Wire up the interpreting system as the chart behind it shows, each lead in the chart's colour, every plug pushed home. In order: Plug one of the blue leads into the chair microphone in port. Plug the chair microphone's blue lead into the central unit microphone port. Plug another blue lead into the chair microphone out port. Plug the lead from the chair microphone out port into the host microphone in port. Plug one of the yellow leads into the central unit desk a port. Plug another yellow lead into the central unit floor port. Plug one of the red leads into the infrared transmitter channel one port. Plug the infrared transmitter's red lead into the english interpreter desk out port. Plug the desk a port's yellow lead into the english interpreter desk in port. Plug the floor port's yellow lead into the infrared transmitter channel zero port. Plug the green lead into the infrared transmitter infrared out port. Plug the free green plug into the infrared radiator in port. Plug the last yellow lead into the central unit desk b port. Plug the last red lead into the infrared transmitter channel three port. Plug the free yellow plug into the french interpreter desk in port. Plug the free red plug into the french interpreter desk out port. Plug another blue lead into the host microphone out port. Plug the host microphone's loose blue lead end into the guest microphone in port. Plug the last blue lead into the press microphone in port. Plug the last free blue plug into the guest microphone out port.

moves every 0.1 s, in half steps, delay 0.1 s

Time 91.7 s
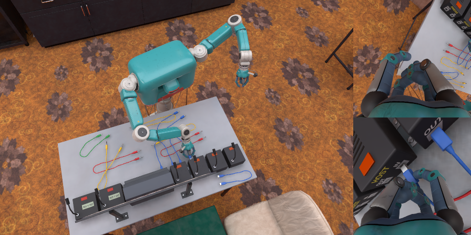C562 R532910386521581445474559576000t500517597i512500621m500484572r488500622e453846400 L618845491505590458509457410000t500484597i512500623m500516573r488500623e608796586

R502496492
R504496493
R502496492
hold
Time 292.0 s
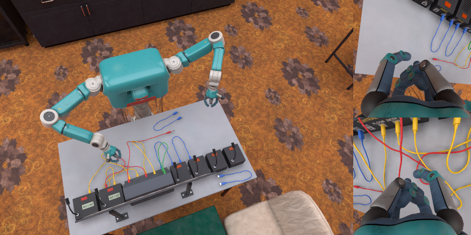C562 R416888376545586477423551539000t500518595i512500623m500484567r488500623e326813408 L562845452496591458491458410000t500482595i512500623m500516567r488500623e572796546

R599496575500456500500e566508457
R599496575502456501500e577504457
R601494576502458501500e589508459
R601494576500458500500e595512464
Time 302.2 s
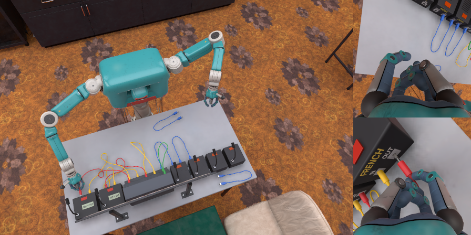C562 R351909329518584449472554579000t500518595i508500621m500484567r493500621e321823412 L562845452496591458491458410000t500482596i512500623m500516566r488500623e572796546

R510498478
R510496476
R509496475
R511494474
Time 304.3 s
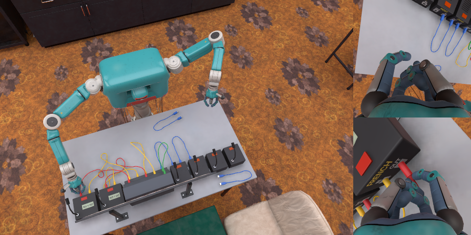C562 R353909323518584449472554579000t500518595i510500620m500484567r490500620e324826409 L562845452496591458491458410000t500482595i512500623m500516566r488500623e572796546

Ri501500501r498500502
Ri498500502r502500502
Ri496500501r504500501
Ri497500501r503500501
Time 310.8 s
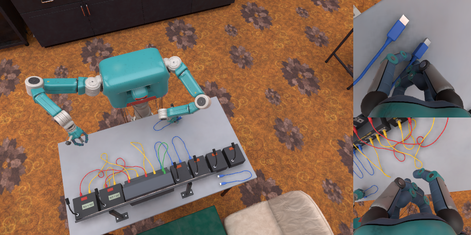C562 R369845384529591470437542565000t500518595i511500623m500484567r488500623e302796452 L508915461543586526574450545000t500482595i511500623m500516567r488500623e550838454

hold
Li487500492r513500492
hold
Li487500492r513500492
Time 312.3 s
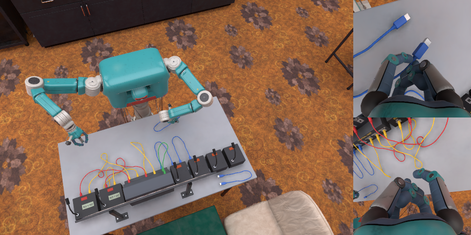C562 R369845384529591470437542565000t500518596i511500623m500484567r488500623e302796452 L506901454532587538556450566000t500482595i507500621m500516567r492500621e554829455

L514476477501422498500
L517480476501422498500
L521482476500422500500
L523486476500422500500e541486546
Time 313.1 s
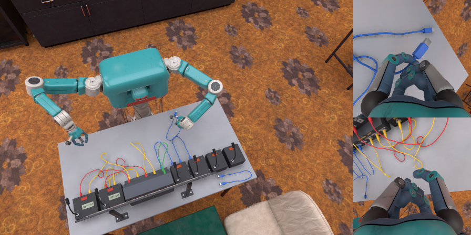C562 R369845384529591470437542565000t500518595i511500623m500484567r488500623e302797452 L513893443476586545461449576000t500482595i507500621m500516567r492500621e570825473

L526498480500422500500
L526498480498422499500e527486556
L527500482500422500500e524486557
L526500481500424500500e521484554
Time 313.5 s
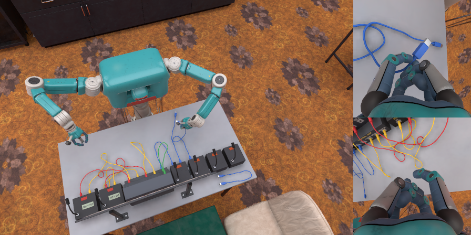C562 R369845384529591470437542565000t500518595i511500623m500484567r488500623e302796452 L519893438455586525425448542000t500482595i507500621m500516567r492500621e577824485

L524502481500424500500
L522500478498422499500
L522502480498422499500
L522504480500422500500
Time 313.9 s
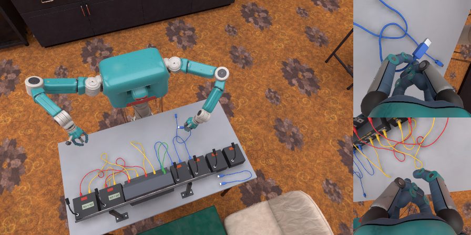C562 R369845384529591470437542565000t500518595i511500623m500484567r488500623e302796452 L524893432448586495415448494000t500482595i507500621m500516567r492500621e581820496

L521506478500422500500
L516506478498428499500
L514504479498434499500
L513504481500436500500
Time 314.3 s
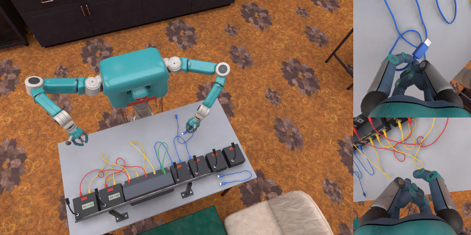C562 R369845384529591470437542565000t500518596i511500623m500484567r488500623e302796452 L529895427459585468431448450000t500482595i507500621m500516567r492500621e582818502

L513508481500434500500e503530503
Re500500500 L512510479498432499500e502552501
R499498502 L515512476499426497500
L514512473499422497500
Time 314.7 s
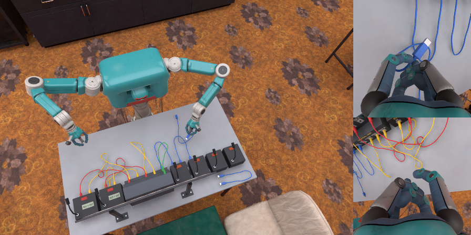C562 R369845384529591470437542565000t500518595i511500623m500484567r488500623e302796452 L532897422478585453462448424000t500482595i507500621m500516567r493500621e582823502

L511514468498420499500
L513518464498424499500
L518530455498436499500
L519538447498454499500e470546445
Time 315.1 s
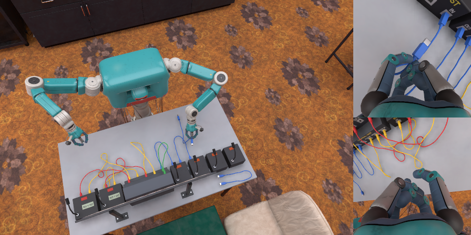C562 R369845384529591470437542565000t500518595i511500623m500484567r488500623e302796452 L535901416508585448509448415000t500482595i507500621m500516567r493500621e579835494

L517536451500476500500
L513526462
L509514482
hold
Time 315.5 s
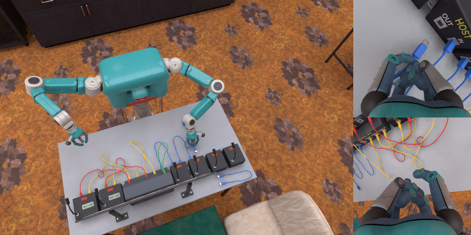C562 R369845384529591470437542565000t500518595i511500623m500484567r488500623e302796452 L539909405519585451528448419000t500482595i507500621m500516567r493500621e574842485

hold
hold
L502496484493496485500
L506498466484494473500
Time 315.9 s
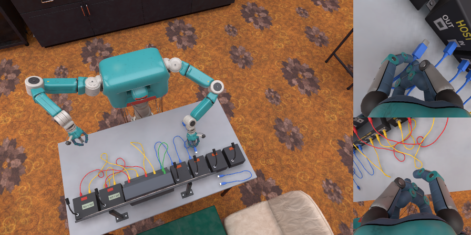C562 R369845384529591470437542565000t500518595i511500623m500484567r488500623e302796452 L540909404520585450527447420000t500482595i507500621m500516567r493500621e574843485

L505498461486496478500
L509498469493498489500
L506496483
hold
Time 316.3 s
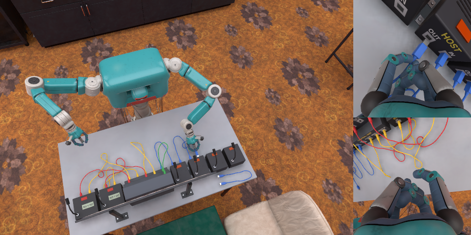C562 R369845384529591470437542565000t500518596i511500623m500484566r488500623e302796452 L542909397532577445522437425000t500482595i507500621m500516567r493500621e570847479

hold
L500498500
hold
hold
L500498500503500499500
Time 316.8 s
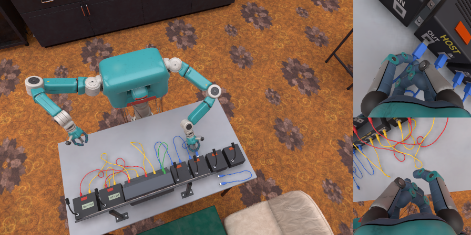C562 R369845384529591470437542565000t500518595i511500623m500484567r488500623e302796452 L542909396532577445522437425000t500482595i507500621m500516567r493500621e570847479

L501498496505500498500
L502498494
L503498492
L503498492
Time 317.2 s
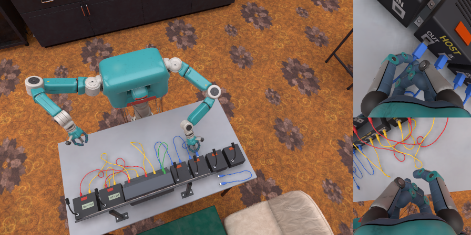C562 R369845384529591470437542565000t500518596i511500623m500484567r488500623e302796452 L542909395533578447521439424000t500482595i507500621m500516567r493500621e569846478

L503496492
L503496492
L505496493
hold
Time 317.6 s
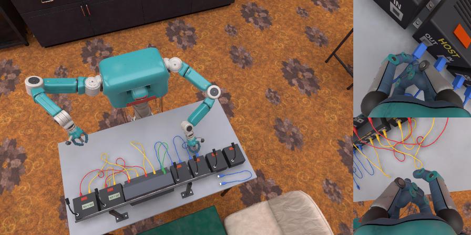C562 R369845384529591470437542565000t500518595i511500623m500484567r488500623e302796452 L543909394533578447521439424000t500482595i507500621m500516567r493500620e569846477

hold
L501498496
hold
L501496496
L503496491
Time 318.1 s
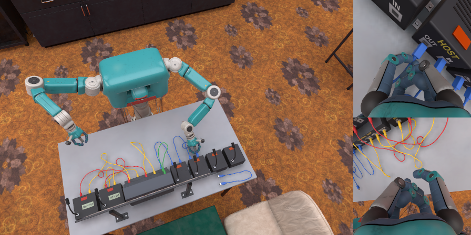C562 R369845384529591470437542565000t500518595i511500623m500484567r488500623e302796452 L543910394533578447521439424000t500482595i507500621m500516567r493500620e569846477

L507496486
L507496479
L509496475
L511496474
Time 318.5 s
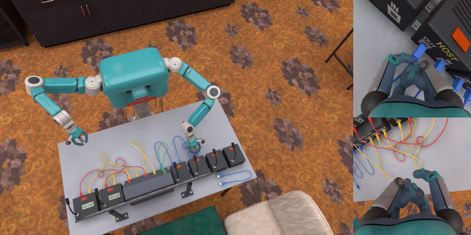C562 R369845384529591469437542565000t500518595i511500623m500484567r488500623e302796452 L543909392533578447521439423000t500482595i507500620m500516567r493500620e568846476

L512496472
hold
hold
L509496482e498492493
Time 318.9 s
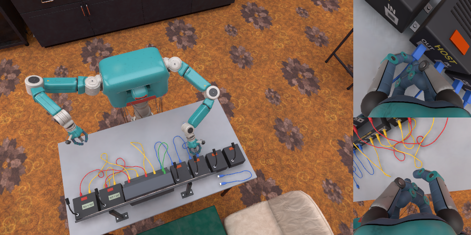C562 R368845385529591469437542565000t500518595i511500623m500484567r488500623e302796452 L544910391532579448521440423000t500482595i508500620m500516567r494500619e567847475

L506496489
L504496495
L502496501
hold
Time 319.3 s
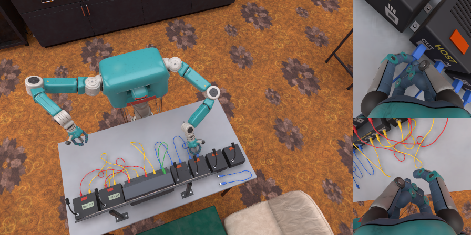C562 R369845384529591470437542565000t500518596i511500623m500484567r488500623e302796452 L543910391532578447521439423000t500482595i508500620m500516567r494500620e568846475

hold
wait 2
Li502500499r497500500
Li507500500r493500500
hold
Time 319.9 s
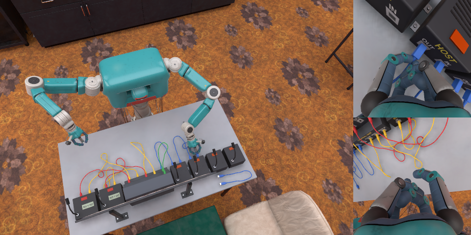C562 R369845384529591470437542565000t500518595i511500623m500484567r488500623e302796452 L543909392533578447521439424000t500482595i508500621m500516567r493500620e568846475

L500498500i507500500r493500500
Li502500500r491500501
Li499500501r494500503
Li497500502r502500502
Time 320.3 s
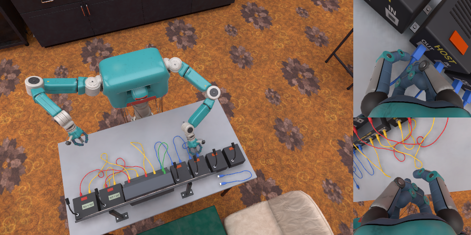C562 R369845384529591470437542565000t500518596i511500623m500484567r488500623e302796452 L544909391533578447521439424000t500482595i514500620m500516567r485500620e568846475

Li497500501r507500500
Li498500502r506500501
hold
Lr501500502
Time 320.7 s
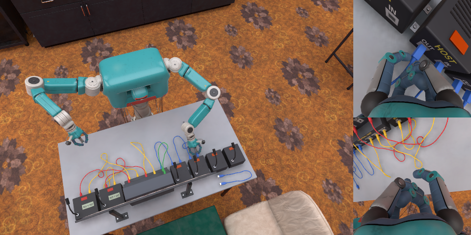C562 R369845384529591470437542565000t500518595i511500623m500484567r488500623e302796452 L544909391533578447521439424000t500482596i512500622m500516567r488500621e568846475

hold
L499492502
L497474509
L494452517500504500500
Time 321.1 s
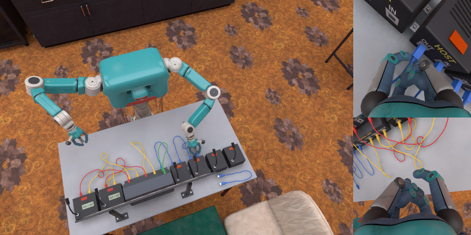C562 R369845384529591470437542565000t500518596i511500623m500484567r488500623e302796452 L544909392533578447521439424000t500482595i511500623m500516567r488500623e568845475

L493440525500522500500
L492442529501544503500
L495454528503562503500
L496466524505570504500
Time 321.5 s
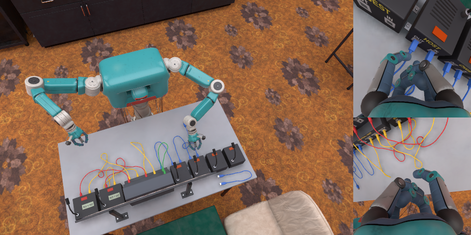C562 R369845384529591470437542565000t500518595i511500623m500484567r488500623e302796452 L542897397519578441504439421000t500482595i511500623m500516567r489500623e574838482

L496476524505572504500e525438545
L493480525505572504500
L494482523506566502500
Re500498500 L495484521504560501500e502458511
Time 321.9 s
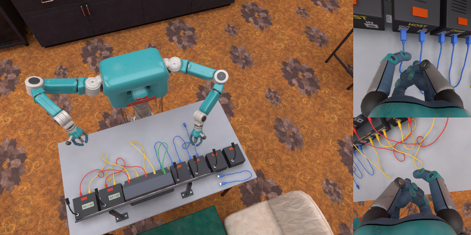C562 R369845384529591470437542565000t500518595i511500623m500484567r488500623e302797452 L540892402486581443464442427000t500482595i511500623m500516567r489500623e580825492

L495488521504558501500e500478506
L493490521504558501500e503510510
L490492522504562501500e503528510
L489492526504568501500
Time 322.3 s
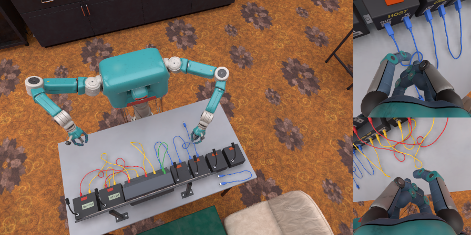C562 R369845384529591470437542565000t500518596i511500623m500484566r488500623e302796452 L538890406464582456436443447000t500482595i511500623m500516567r489500623e580821494

L488492528504572499500
L488496530504576499500
L488496530504576499500
L488498528505576498500
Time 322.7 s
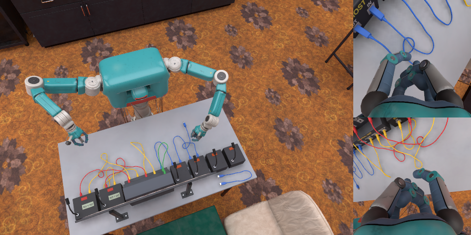C562 R369845384529591470437542565000t500518595i511500623m500484567r488500623e302796452 L536890413447583483418445486000t500482596i511500623m500516567r489500623e580826492

L488498528504576495500
L486500527503576497500
L486502529503576497500
L488504530501576496500
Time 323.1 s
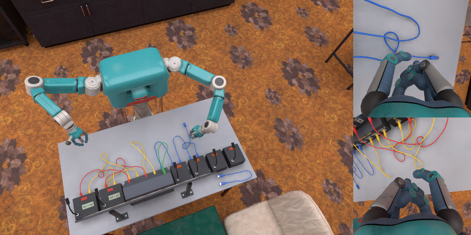C562 R369845384529591470437542565000t500518596i511500623m500484567r488500623e302796452 L533890420449584515421447531000t500482595i511500623m500516567r489500623e576829482

L488506530502576494500
L486510527500576494500e475496457
L484512528499574496500
L484522535499564497500
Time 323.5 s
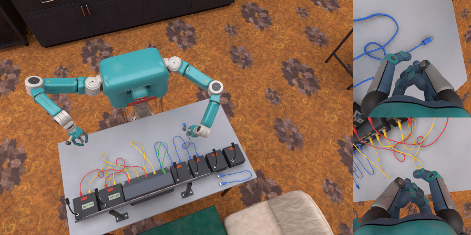C562 R369845384529591470437542565000t500518595i511500623m500484567r488500623e302796452 L530893426469586540449449569000t500482595i511500623m500516567r489500623e570830473

L483534543499550497500
L483540543501530498500
L486538533
L493524521
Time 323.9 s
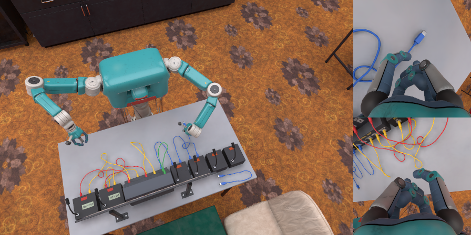C562 R369845384529591470437542565000t500518595i511500623m500484567r488500623e302796452 L527900435484587547472450582000t500482595i511500623m500516567r489500623e568832471

L497508509
hold
hold
L497514514
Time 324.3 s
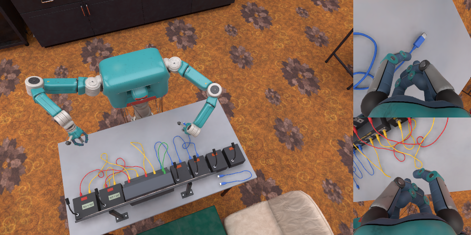C562 R369845384529591470437542565000t500518596i511500623m500484566r488500623e302796452 L526903436484587547472450582000t500482595i511500623m500516567r489500623e569834472

L496530528
L496540535500502500500
L495542532
L495540520
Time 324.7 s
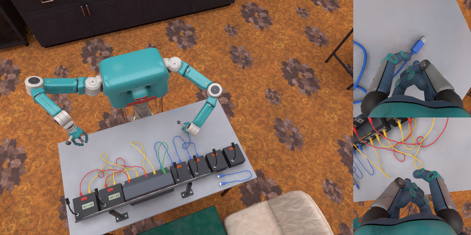C562 R369845384529591470437542565000t500518595i511500623m500484567r488500623e302796452 L526910442484587548472450582000t500482596i511500623m500516567r489500623e570837474

L497532508
L499516502
L499504502
Li502500501r499500500
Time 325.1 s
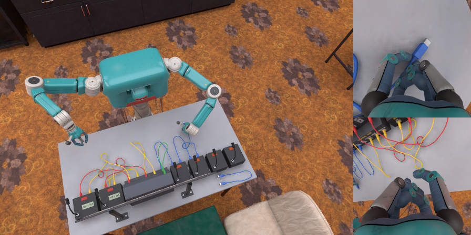C562 R369845384529591470437542565000t500518596i511500623m500484567r488500623e302796452 L525915443484587547472450582000t500482595i511500623m500516567r489500623e569840475

hold
Li503500502
L502502501i504500502r499500501
L502500501i505500502
Li506500503
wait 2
Li486500492r514500492
hold
